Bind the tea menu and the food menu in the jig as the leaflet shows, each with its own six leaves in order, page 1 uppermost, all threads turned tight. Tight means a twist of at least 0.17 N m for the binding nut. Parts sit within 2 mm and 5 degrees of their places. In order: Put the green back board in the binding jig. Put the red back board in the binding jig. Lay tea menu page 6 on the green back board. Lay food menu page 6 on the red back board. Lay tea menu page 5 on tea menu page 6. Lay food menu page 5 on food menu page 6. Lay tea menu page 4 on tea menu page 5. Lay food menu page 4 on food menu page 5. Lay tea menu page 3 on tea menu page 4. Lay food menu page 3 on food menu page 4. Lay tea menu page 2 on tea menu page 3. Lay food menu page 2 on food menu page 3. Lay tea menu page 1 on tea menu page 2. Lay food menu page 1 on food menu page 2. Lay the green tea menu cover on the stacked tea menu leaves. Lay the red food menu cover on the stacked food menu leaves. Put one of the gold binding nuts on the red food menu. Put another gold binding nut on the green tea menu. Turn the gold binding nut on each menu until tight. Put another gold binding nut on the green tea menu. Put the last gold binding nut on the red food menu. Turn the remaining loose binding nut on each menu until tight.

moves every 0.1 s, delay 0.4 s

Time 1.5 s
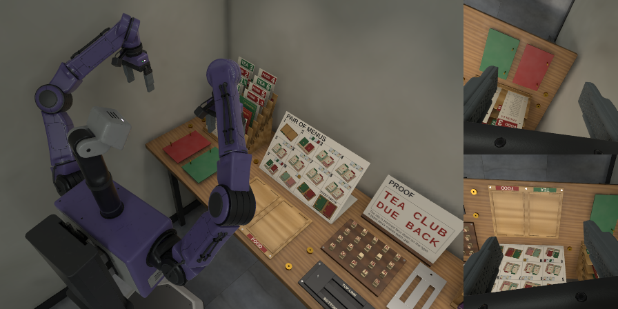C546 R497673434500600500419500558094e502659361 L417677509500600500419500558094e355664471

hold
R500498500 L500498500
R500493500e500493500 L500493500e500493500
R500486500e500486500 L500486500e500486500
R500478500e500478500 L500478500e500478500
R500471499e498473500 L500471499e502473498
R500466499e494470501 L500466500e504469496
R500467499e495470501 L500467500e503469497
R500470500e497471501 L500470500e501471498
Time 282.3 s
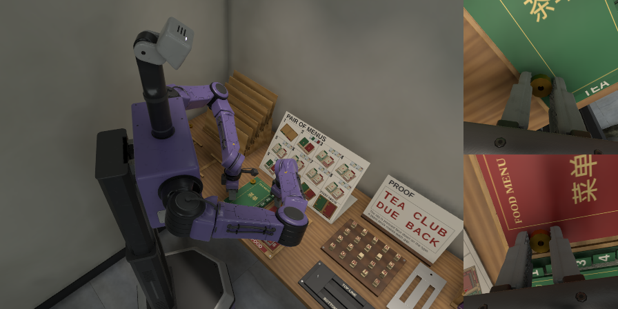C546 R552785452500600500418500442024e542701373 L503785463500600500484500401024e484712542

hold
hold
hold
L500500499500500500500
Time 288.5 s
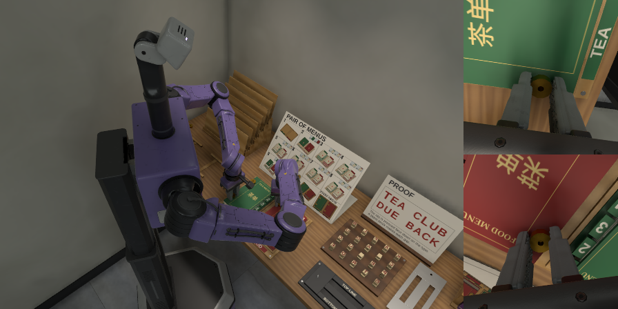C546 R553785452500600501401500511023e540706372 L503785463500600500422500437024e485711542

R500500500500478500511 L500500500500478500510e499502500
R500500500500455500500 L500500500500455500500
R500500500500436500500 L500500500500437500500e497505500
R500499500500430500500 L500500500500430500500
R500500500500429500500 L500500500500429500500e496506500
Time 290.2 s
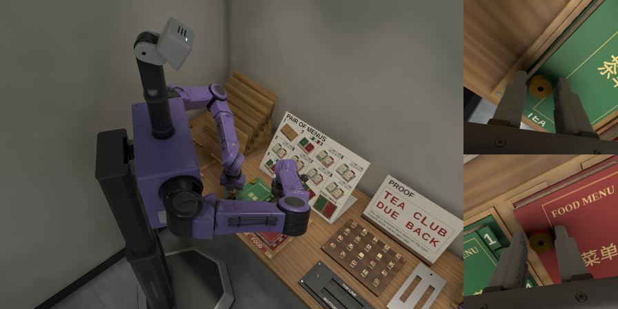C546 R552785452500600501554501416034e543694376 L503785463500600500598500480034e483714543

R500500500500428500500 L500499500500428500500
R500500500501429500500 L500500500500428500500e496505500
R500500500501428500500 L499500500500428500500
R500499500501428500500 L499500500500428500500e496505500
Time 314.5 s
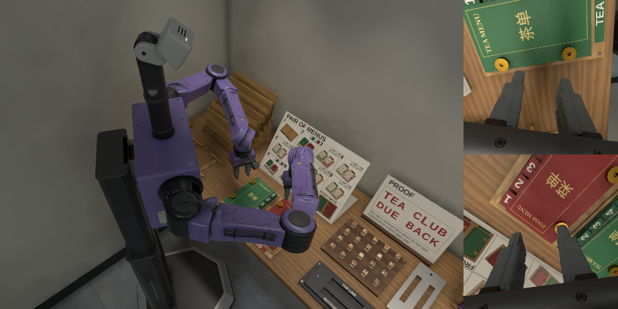C546 R561760442500600500400500497038e543689362 L512760470500600500406500465038e484694549

hold
hold
hold
hold
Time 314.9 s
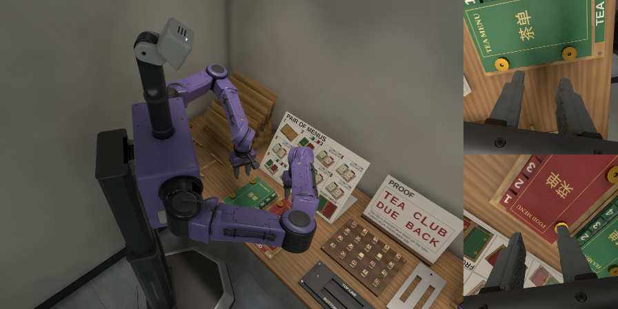C546 R561760442500600500400500497038e543689362 L512760470500600500406500465038e484694549

done
